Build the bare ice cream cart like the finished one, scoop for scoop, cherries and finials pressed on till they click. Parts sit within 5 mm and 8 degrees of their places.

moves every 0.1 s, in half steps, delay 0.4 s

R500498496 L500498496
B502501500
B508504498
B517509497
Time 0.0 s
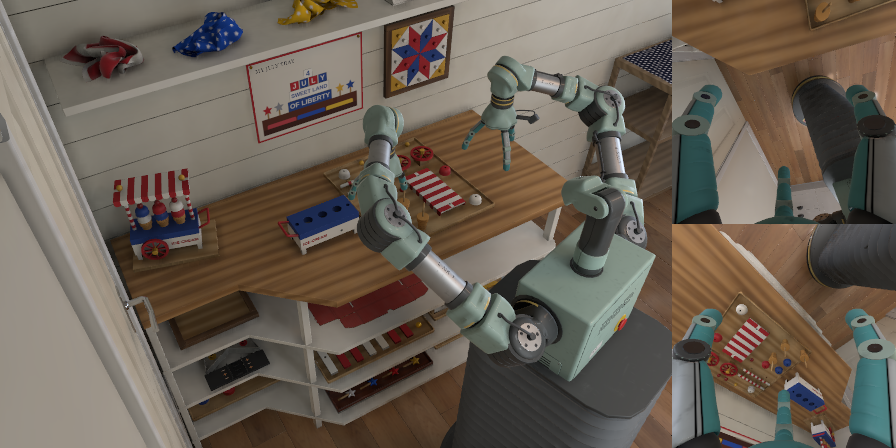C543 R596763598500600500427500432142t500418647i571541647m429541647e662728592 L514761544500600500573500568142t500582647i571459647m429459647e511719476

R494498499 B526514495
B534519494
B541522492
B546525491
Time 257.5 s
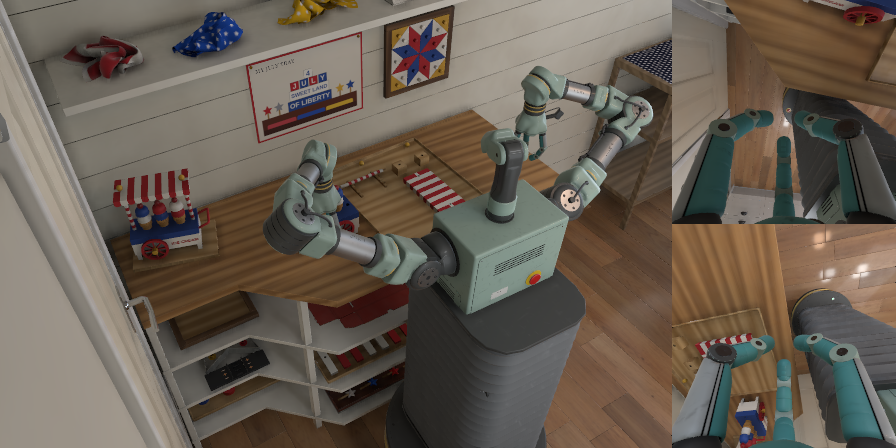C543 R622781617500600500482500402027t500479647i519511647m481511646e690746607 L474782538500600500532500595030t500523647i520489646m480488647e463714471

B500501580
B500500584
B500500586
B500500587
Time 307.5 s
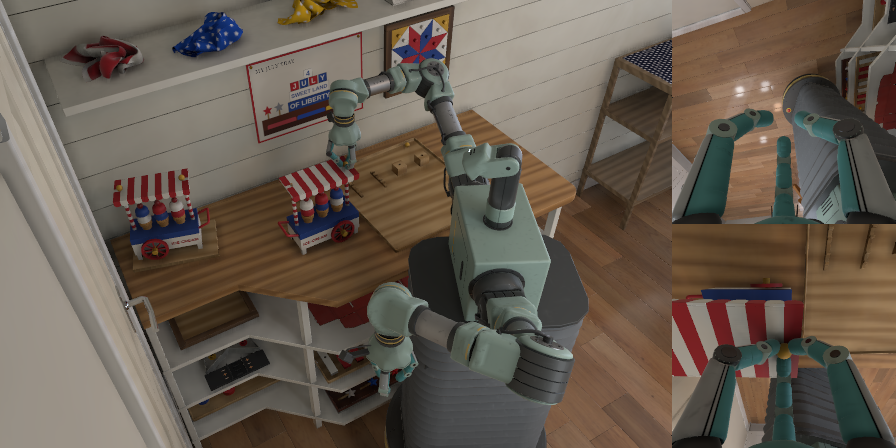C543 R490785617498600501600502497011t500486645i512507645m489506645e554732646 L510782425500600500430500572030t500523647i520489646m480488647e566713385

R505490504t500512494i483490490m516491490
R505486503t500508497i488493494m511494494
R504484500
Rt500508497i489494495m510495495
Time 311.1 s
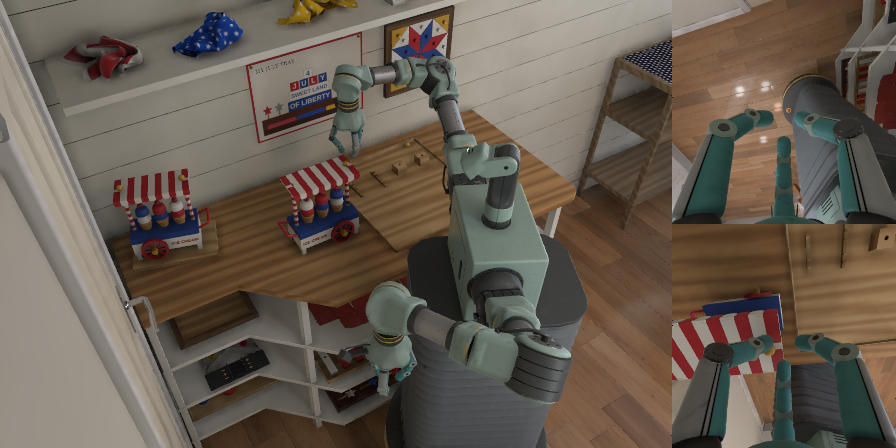C543 R494778626499600501598501482030t500477646i520512646m480511646e559730646 L510782425500600500430500572030t500523647i520489646m480488647e567713384

R560540600502554501500e565532508
R561542601504556502500
R566544610504558502500
R571548614504562502500
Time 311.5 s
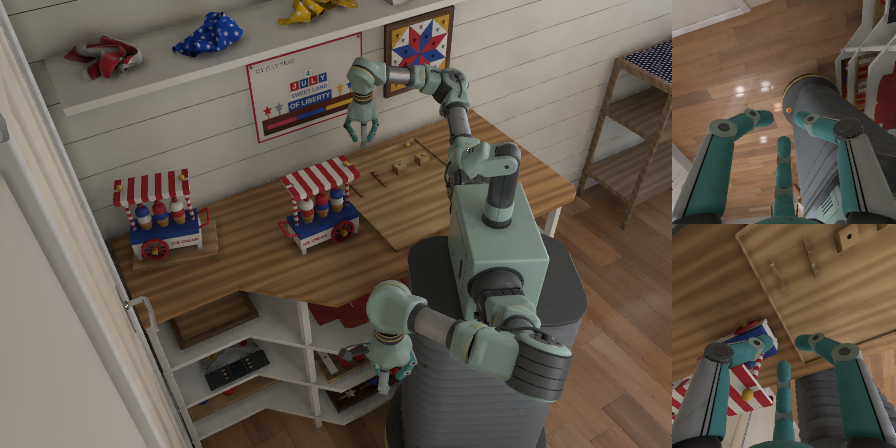C543 R504783644498600502588503453030t500477646i520512646m480511646e571744652 L510781426500600500430500572030t500523647i520489646m480488647e567713384

R573552619503564503500
R572556621503564503500
R572558621505566504500
R573560619502566505500
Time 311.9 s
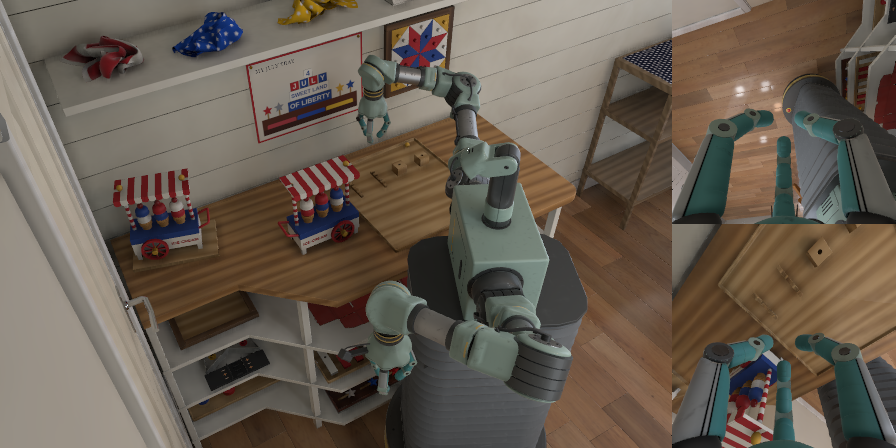C543 R513789660497600503570504429030t500477646i520512646m480511646e581748653 L510781426500600500430500572030t500523647i520489646m480488647e567713384

R571562619502566505500
R569564618502564505500e516534503
R568566615504564506500
R566570614504564506500
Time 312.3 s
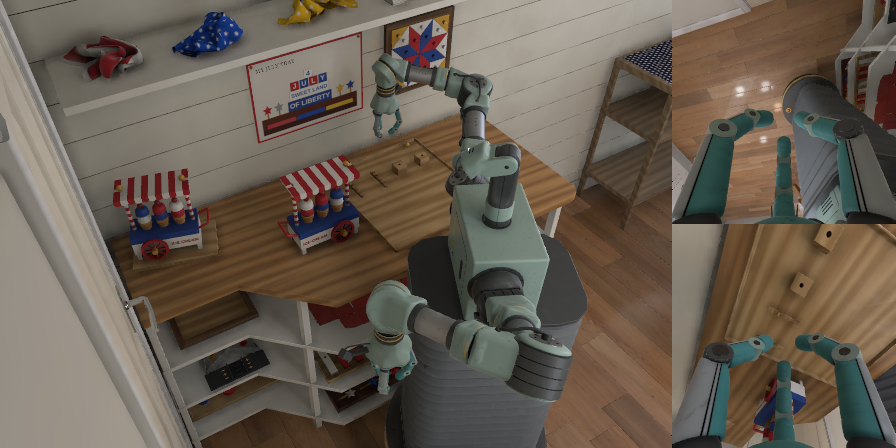C543 R523798679497600505542506410030t500477646i520512646m480511646e590750652 L510781426500600500430500572030t500523647i520489646m480488647e566713385

R565574612504566506500
R565580607502566505500
R561586601501564507500
R556590594501562507500
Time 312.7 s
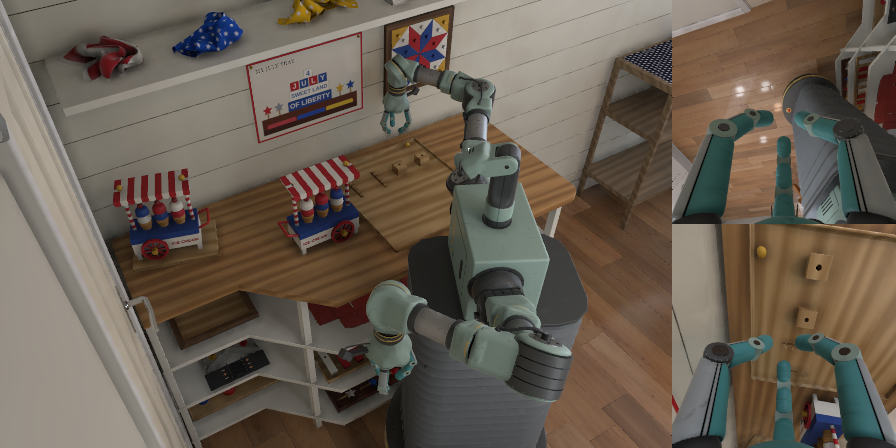C543 R534809697496600507509507401030t500477646i520512646m480511646e594754653 L510781426500600500430500572030t500523647i520489646m480488647e566713385

R546588576501556507500
R537582559502548505500
R523566535503538503500
R515550520503526503500
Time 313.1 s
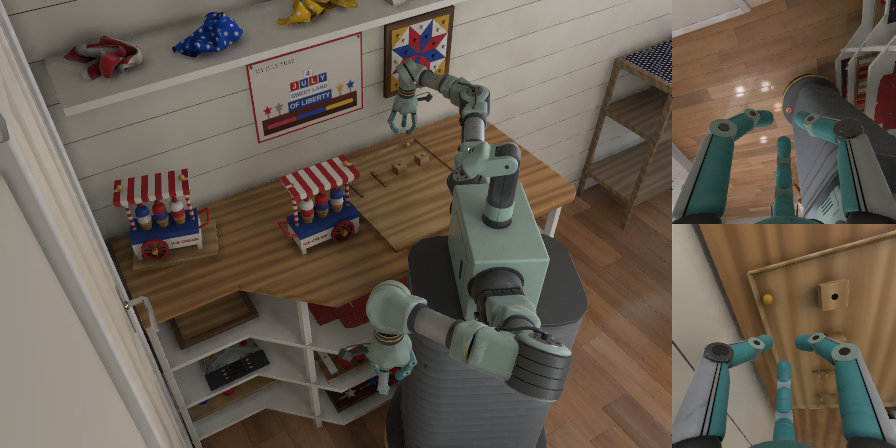C543 R543822714495600508474507404030t500477646i520512646m480511646e591760654 L510781426500600500430500572030t500523647i520489646m480488647e566713385

R507528508
R504512502502508501500
hold
hold
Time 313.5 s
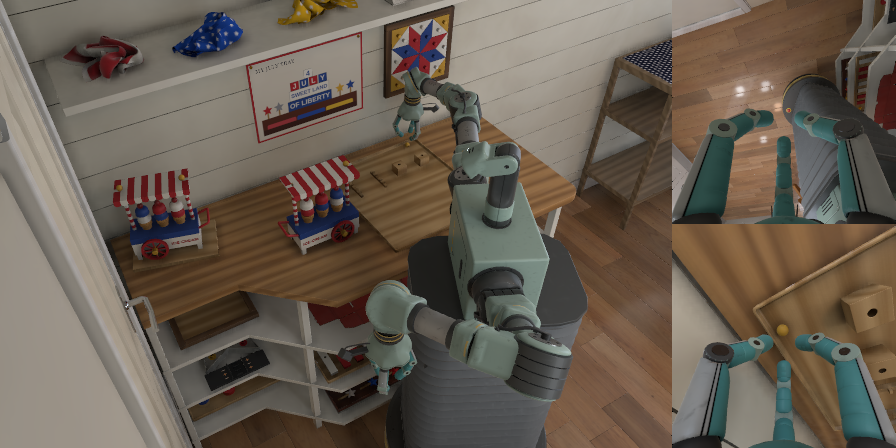C543 R548834723494599510451506413030t500477646i520512646m480511646e585766655 L510781426500600500430500572030t500523647i520489646m480488647e566713384

hold
hold
hold
hold
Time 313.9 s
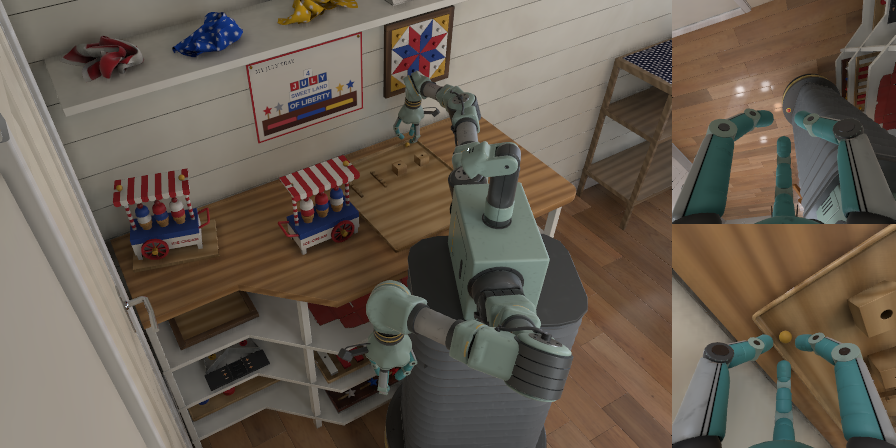C543 R549837724494599511447506416030t500477646i520512646m480511646e584767655 L510781426500600500430500572030t500523647i520489646m480488647e566713384

hold
R502498496
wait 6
R501508498
R499520497499500502500
R499532497
R499536497
R501532498
R501524498
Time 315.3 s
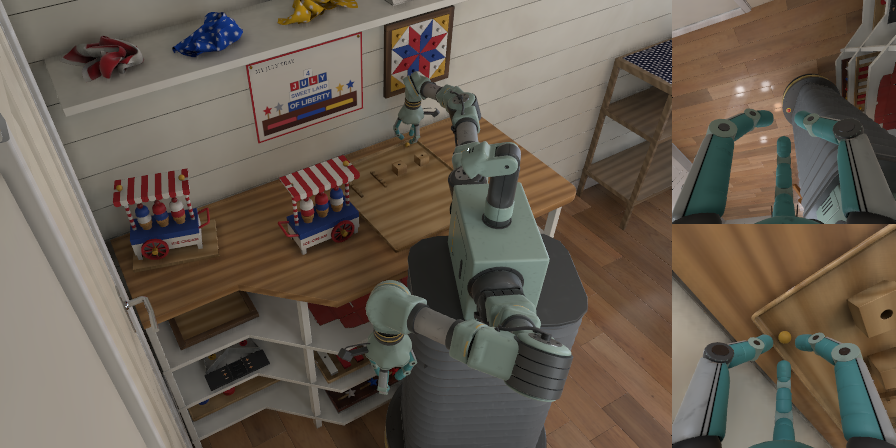C543 R549838723494599511446506416030t500477646i520512646m480511646e584767655 L510781426500600500430500572030t500523647i520489646m480488647e566713385

R501514498
hold
hold
Rt500503500i497498500m503499500
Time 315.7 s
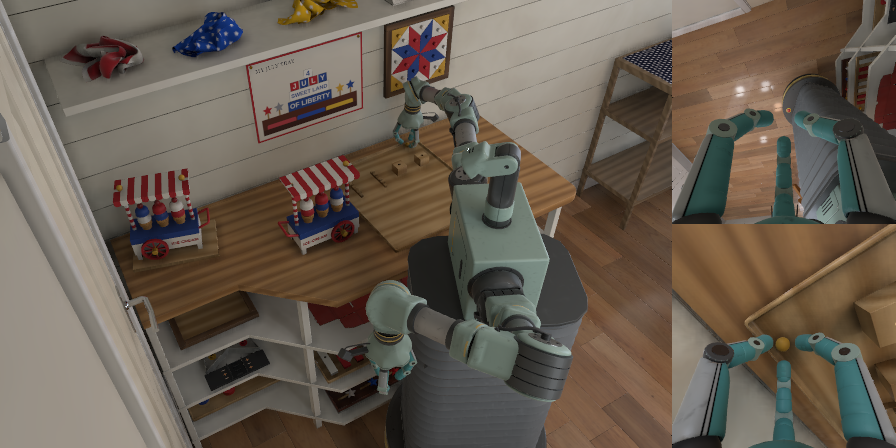C543 R548843723494599511446506416030t500477646i520512646m480511646e583769656 L510781426500600500430500572030t500523647i520489646m480488647e566713385

Rt500511500i490494500m509495500
Rm509495500
Rt500501500i498499500m501499500
Rt500504498i494496497m506496497
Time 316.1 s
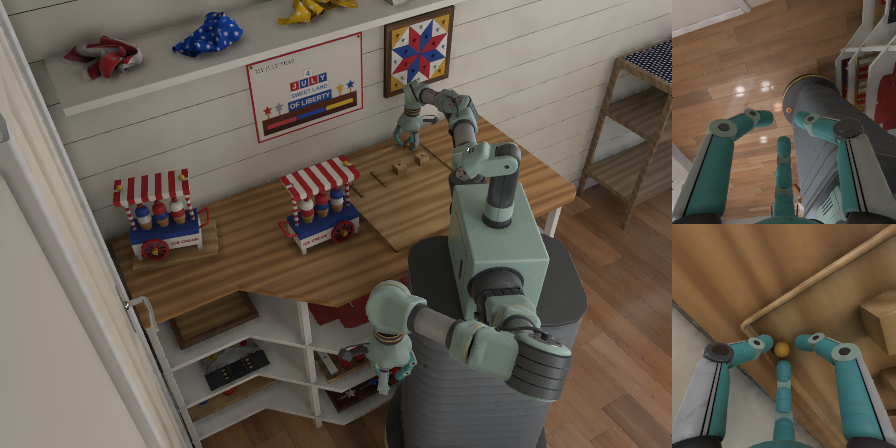C543 R548845723494599511446506416030t500477646i520512646m480511646e582769656 L510781426500600500430500572030t500523647i520489646m480488647e566713385

Rt500508495i489493493m512493493
Rt500511495i486492492m515492492
hold
Rt500510495
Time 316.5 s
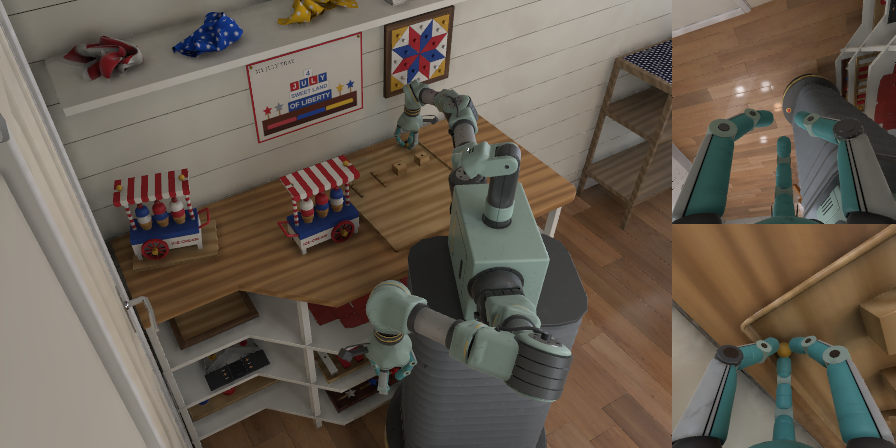C543 R548845723494599511446506416017t500484647i514508647m485508647e582770656 L510781426500600500430500572030t500523647i520489646m480488647e566713385

Rt500510495i487493492
Ri486493492m513492492
Rt500511495m514492492
Ri486492492
R503492497
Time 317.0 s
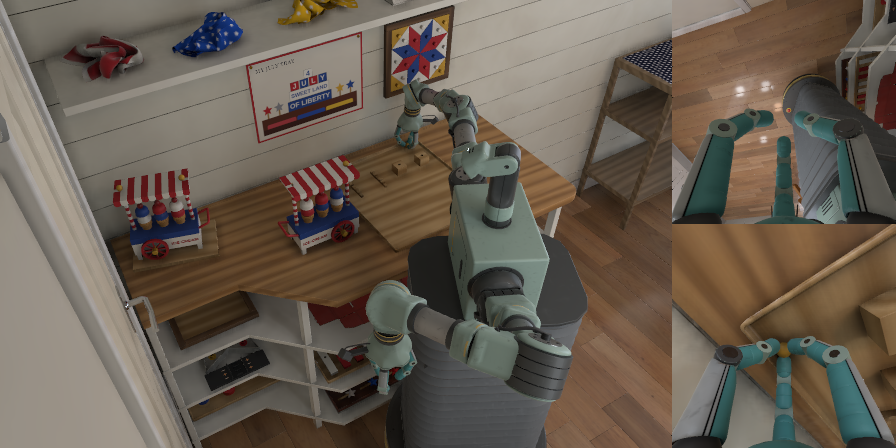C543 R548845723494599511446506416012t500486645i512507646m487507646e582770656 L510781426500600500430500572030t500523647i520489646m480488647e566713385

R503474497500498500500
R505448494500496500500e521490498
R512416484498488499500e541478492
R519388469498480499500e559464492
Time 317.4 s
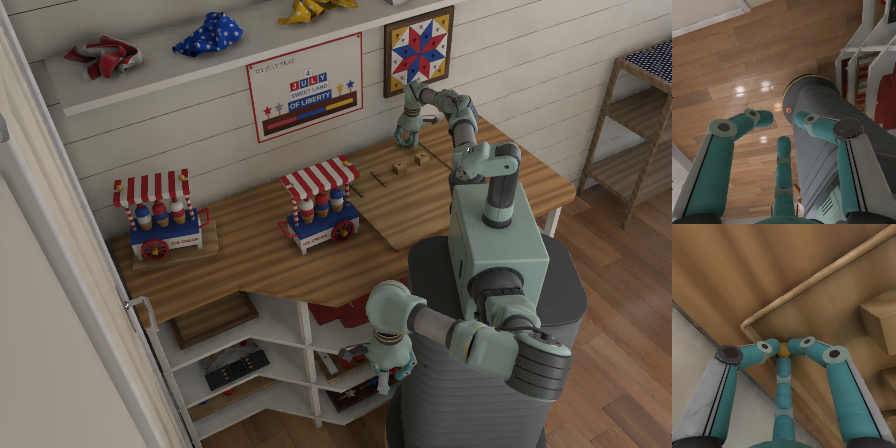C543 R548845723494599511446506416012t500486646i511507645m487507646e582770656 L510781426500600500430500572030t500523647i520489646m480488647e566713385

R521370455499472497500e570450486
R517362440499468497500
R506364426499466497500
R496368414499464497500
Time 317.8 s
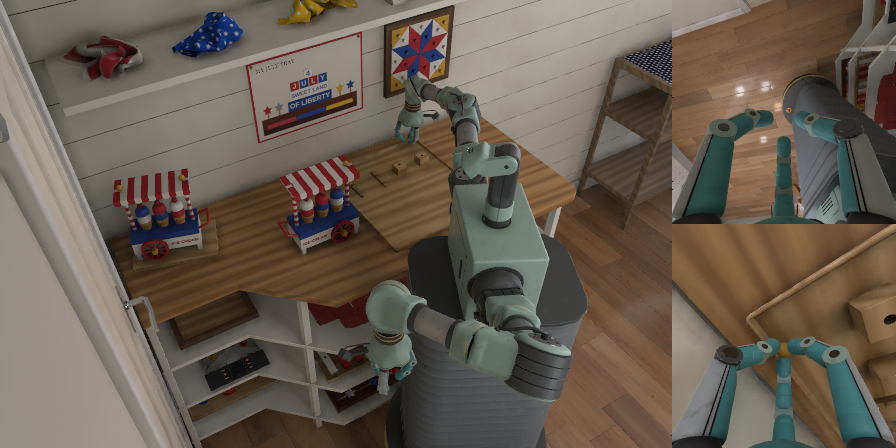C543 R549838722494599510449505414012t500486646i511507645m487507646e585768655 L510781426500600500430500572030t500523647i520489646m480488647e566713385

R483378404498464499500
R473386395498464499500
R463398388498464499500e532450478
R457406383498466499500e524458480
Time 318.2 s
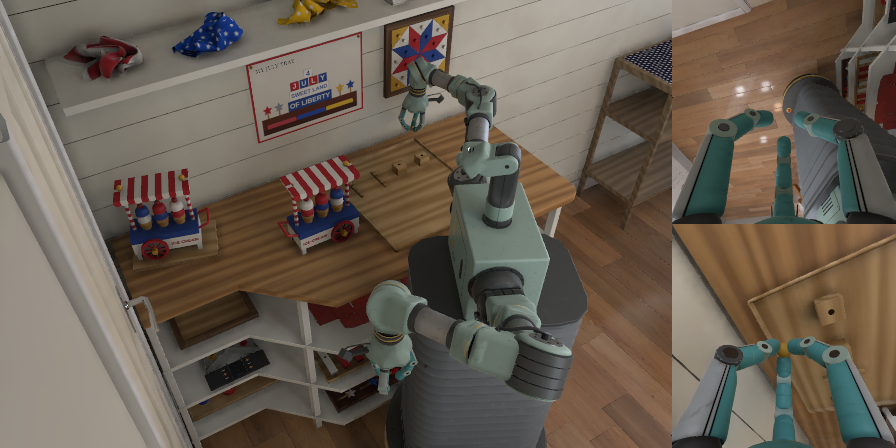C543 R551818713494599508464505407012t500486646i511507645m487507646e596760653 L510781426500600500430500572030t500523647i520489646m480488647e566713385

R448416379498466499500e510466487
R442422378498466499500
R435432378498464499500
R432438376498464499500
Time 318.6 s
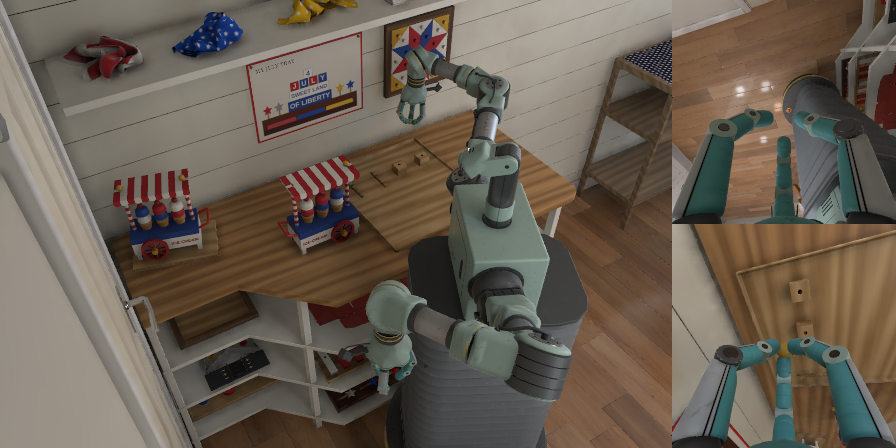C543 R546801698493600507482505402012t500486646i511507645m487507646e603750649 L510781426500600500430500572030t500523647i520489646m480488647e566713385

R428444374498464499500
R424450374497464501500
R421456375497464501500e440496516
R418460376497466501500
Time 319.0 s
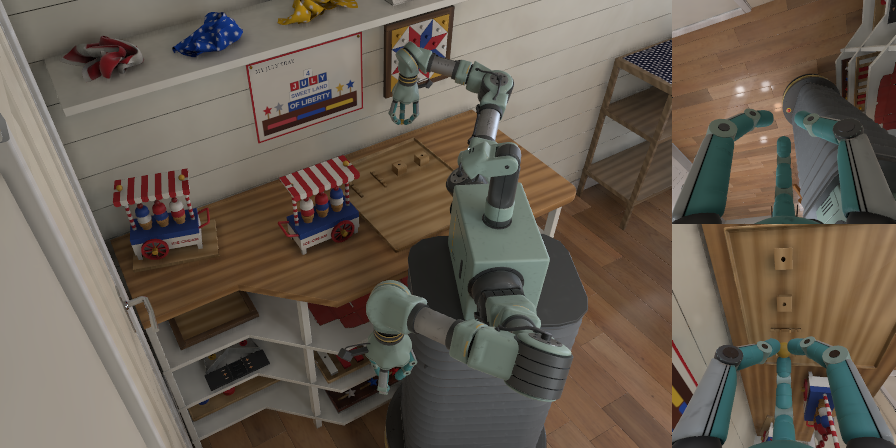C543 R537790680493600505501505400012t500486646i511507645m487507646e604745647 L510781426500600500430500572030t500523647i520489646m480488647e566713385

R416464377497466501500
R413468378497466501500
R414474381497466501500
R417476389499468502500
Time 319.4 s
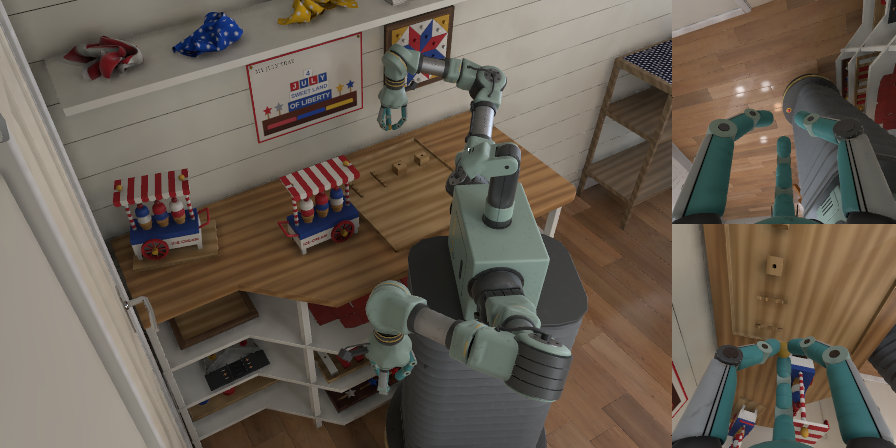C543 R525782661492600503520505402012t500486646i511507645m487507646e598741648 L510781426500600500430500572030t500523647i520489646m480488647e566713385

R414478390498468504500e407456488
R410480390498466504500
R402482387498466504500
R397486384497464503500
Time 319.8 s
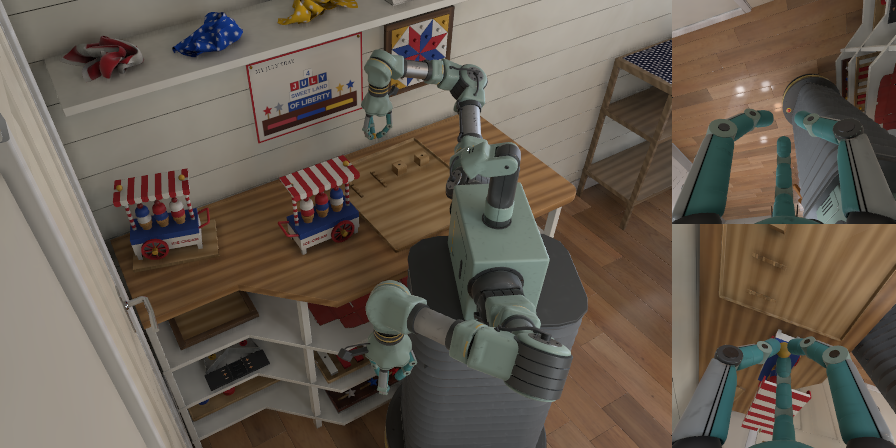C543 R511778642492600501537504407012t500486646i511507645m487507646e584741651 L510781426500600500430500572030t500523647i520489646m480488647e566713385

R393488384497464503500
R389492387497464503500
R385494392498464504500
R381498395497464505500
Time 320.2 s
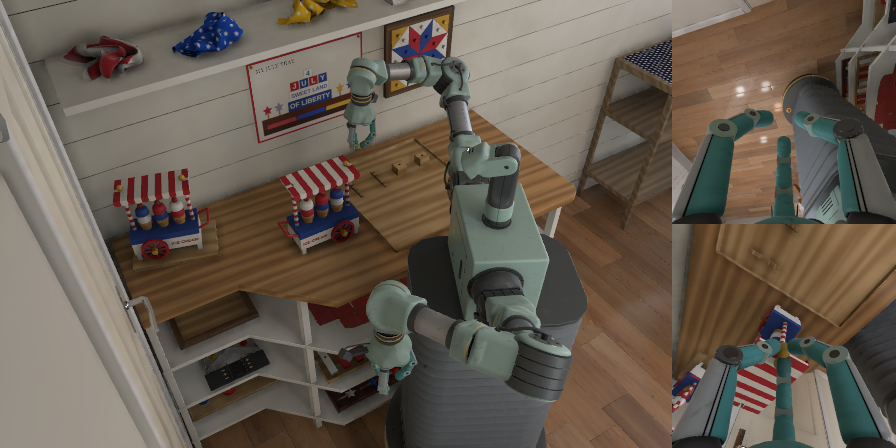C543 R497775626492600500552504415012t500486646i511507645m487507646e570733648 L510781426500600500430500572030t500523647i520489646m480488647e566713385

R377500404497464505500e374472429
R373502413497464505500e372488428
R376506434497468505500
R386508456500470504500
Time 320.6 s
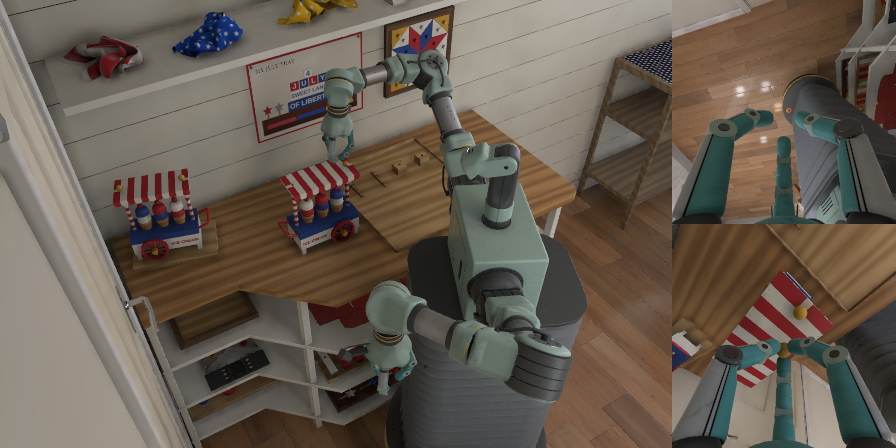C543 R480774609492600498567504426012t500486646i511507645m487507646e553722640 L510781425500600500430500572030t500523647i520489646m480488647e567713385

R406508479500476504500
R433506498500482504500
R458502505t500511494i487493492m515492491
hold
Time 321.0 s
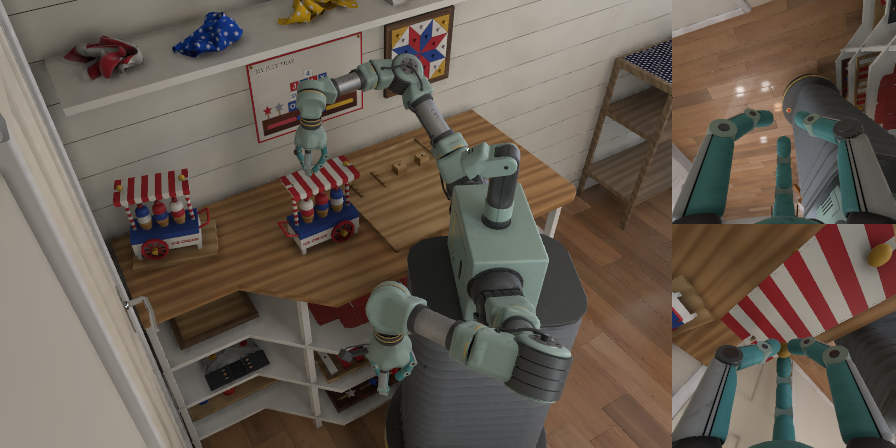C543 R461775597491599495579504439012t500486646i511507645m487507646e534718629 L510781425500600500430500572030t500523647i520489646m480488647e567713385

R493498506
hold
hold
hold
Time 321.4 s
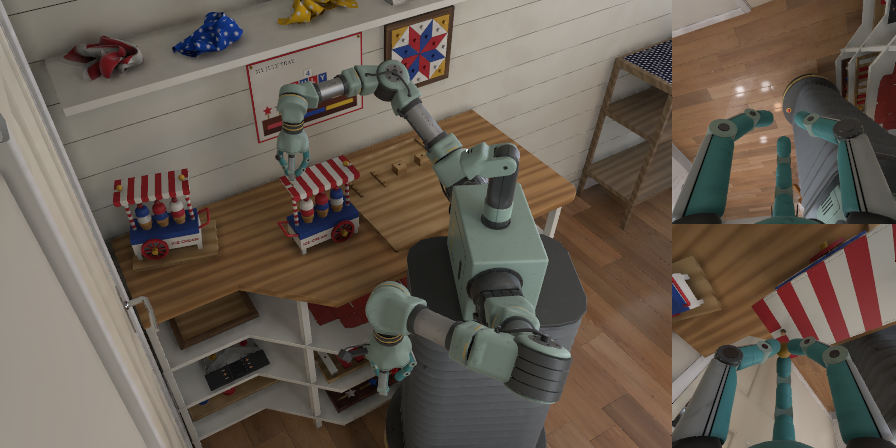C543 R451776595490599494585505447012t500486645i511507645m487507646e524719622 L510782425500600500430500572030t500523647i520489646m480488647e567713384

hold
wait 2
R504498502
hold
hold
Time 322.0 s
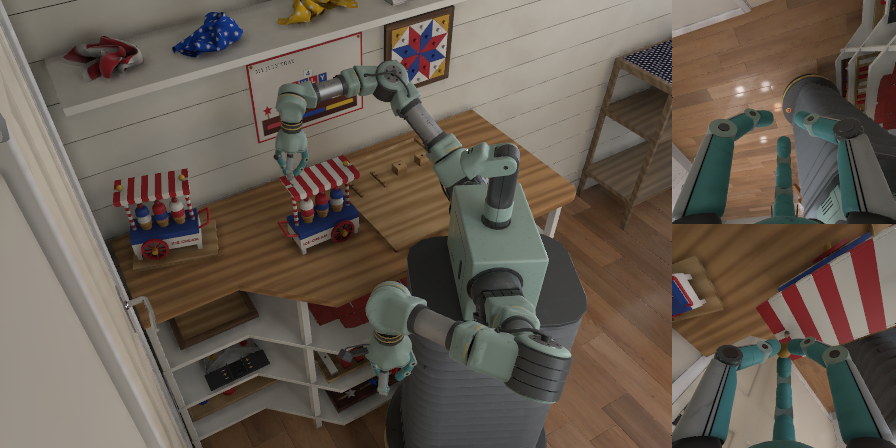C543 R450777596489599494585506447012t500487645i511507645m487507646e523719622 L510781425500600500430500572030t500523647i520489646m480488647e567713384

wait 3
R503510503
R505520504
R505526504
R503524503
R501520503
R502518501
R503514499
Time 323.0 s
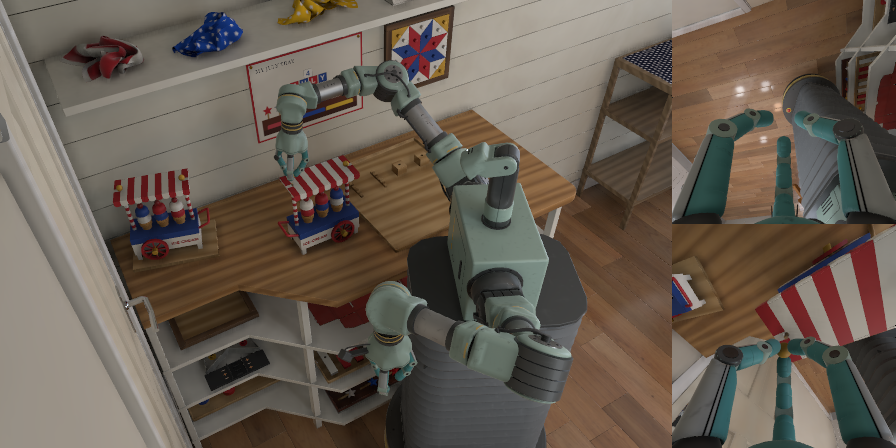C543 R450778596490599494585506447012t500487645i511507645m487507646e523720622 L510781425500600500430500572030t500523647i520489646m480488647e567713384

R503512499
hold
hold
hold
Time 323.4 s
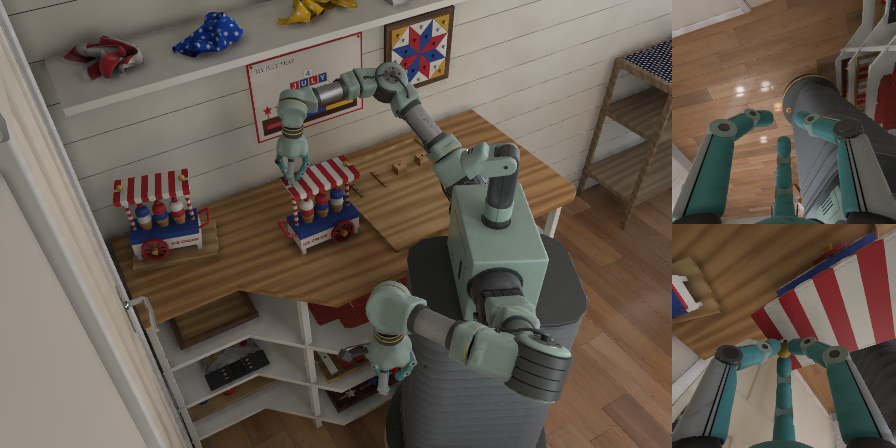C543 R450782597489599494585506447012t500487645i511507645m487507646e523721623 L510781425500600500430500572030t500523647i520489646m480488647e567713384

hold
hold
hold
hold
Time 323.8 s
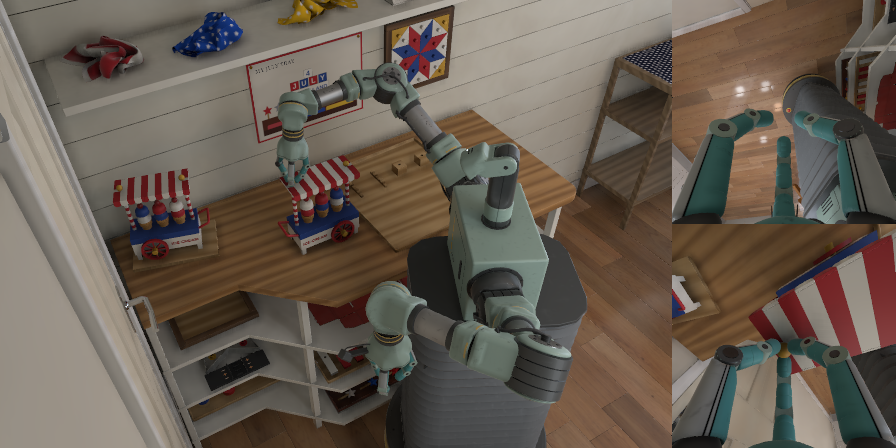C543 R450783597489599494585506447012t500487645i511507645m487507646e523722624 L510781425500600500430500572030t500523647i520489646m480488647e567713384

Rt500505498i493496497m508495496
R502498501501500498500t500499500i499500500m501500500
R502498501503500493500t500499500i501501500m499501500
R501498498508500488500t500498500i502501500m498501500
R499500497510500483500t500497499i503502499m497502499
R500500496510500483500
Rt500498500
R501498498503500493500t500498501i502501501m499501501
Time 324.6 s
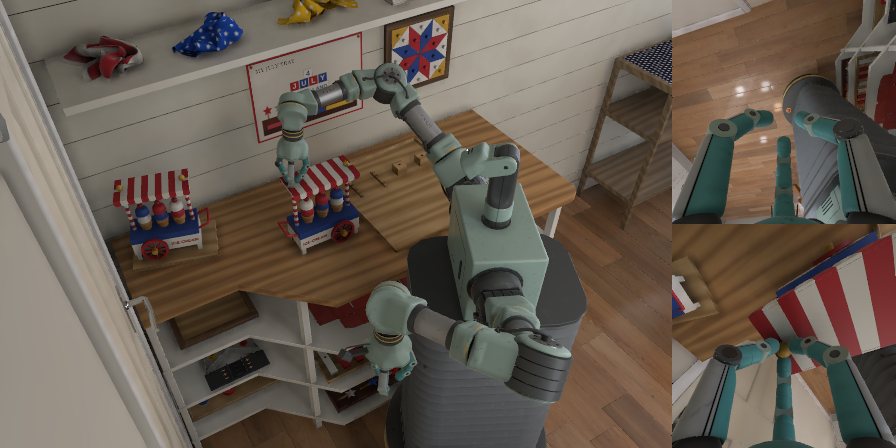C543 R450783597490599494585505447015t500485646i513508646m486508646e522722623 L510781425500600500430500572030t500523647i520489646m480488647e567713384

Rt500498501i502501501m499501501
Rt500502501i499499501m501499501
Rt500503501i497498501m508495501
Rt500504500m504498500
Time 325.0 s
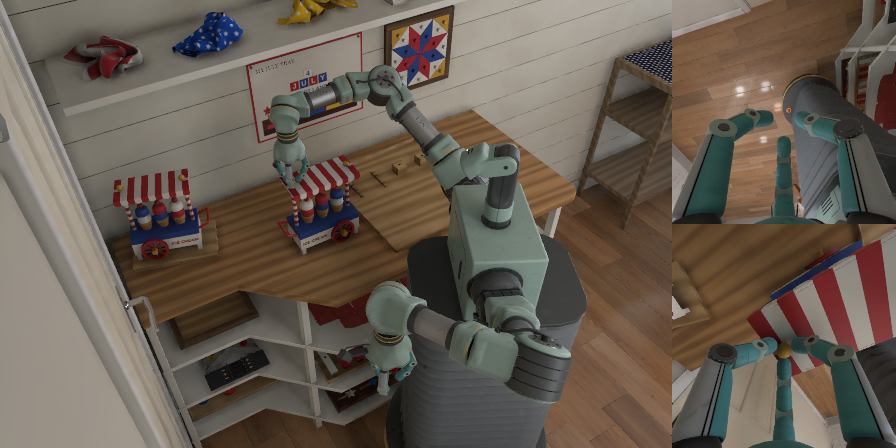C543 R450784596499600499585501447021t500482645i515509645m484510645e518720618 L510782425500600500430500572030t500523647i520489646m480488647e567713384

R503498499t500505500i496497500m505497500
Rt500501500m502499499
Rt500505498i493496496m508495496
Rt500509495i487493492m514491492
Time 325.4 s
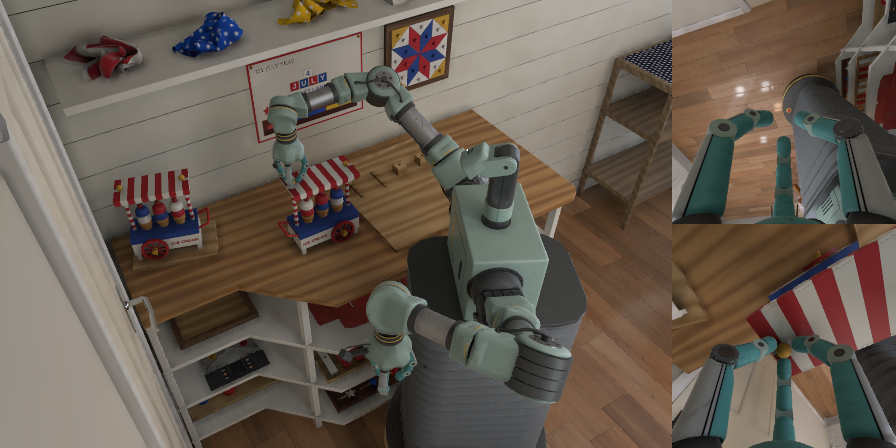C543 R450784597500600500585500447020t500482647i515509647m484509647e517720617 L510781425500600500430500572030t500523647i520489646m480488647e567713384

Rt500513493i483491489m518489489
hold
Ri485492492
hold
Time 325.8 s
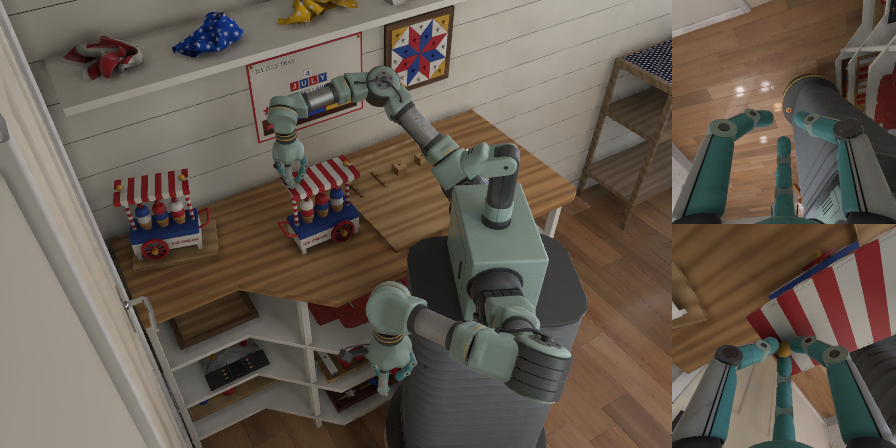C543 R450784596500600500585500447015t500484647i514508647m487508647e517720617 L510781425500600500430500572030t500523647i520489646m480488647e567713384

hold
R504502502t500519489i477487484m525486482
R504508502t500525485i470483476m532482474
R502512501t500525484i470482475m532481473
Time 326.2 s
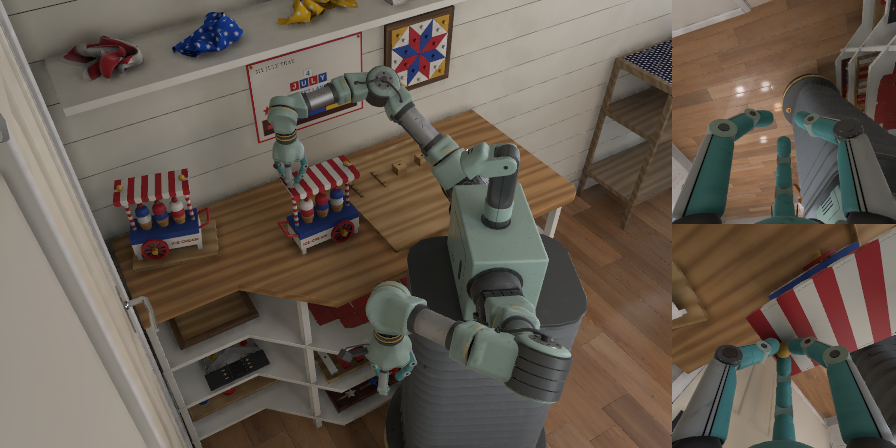C543 R450784596500600500585500447012t500485646i512507646m488507647e517720617 L510781425500600500430500572030t500523647i520489646m480488647e567713384

R502518501
R502522501e490518507
R504528502
R503532503
